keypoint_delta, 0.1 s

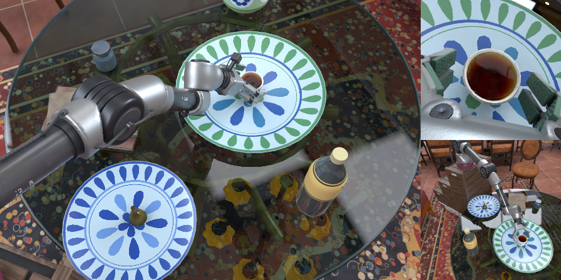R 119 1037 786, 64 67 39, 51 0 -86, 106. Camera 1104, -1 87 49, 100 1 0

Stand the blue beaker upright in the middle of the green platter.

R495494498
